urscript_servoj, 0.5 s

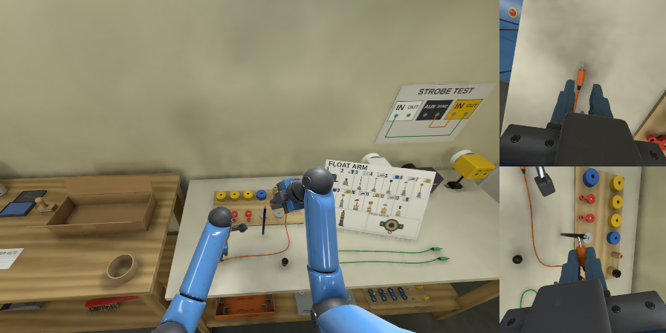R joints -3 20 118 21 -112 -91, 559 -116 263, 37 35 -86, 87 19 45, 11. L joints -20 15 91 -7 -110 118, 491 96 59, -3 14 -99, 98 19 0, 24. Torso joints 698. Base. Camera 114 -4 841, 74 -4 -67, -5 -100 0
servoj([-0.0506, 0.3451, 2.0644, 0.3714, -1.9602, -1.5821]) # right
rq_move(224) # right
servoj([-0.3459, 0.2560, 1.5878, -0.1285, -1.9159, 2.0659]) # left
rq_move(191) # left
set_torso([0.698])
set_base([0.000, 0.000, 0.0000])

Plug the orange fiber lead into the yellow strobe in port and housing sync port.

rq_move(255) # right
servoj([-0.3492, 0.2385, 1.4740, -0.1237, -1.7838, 2.0780]) # left
rq_move(190) # left
set_base([0.000, 0.000, 0.0002])
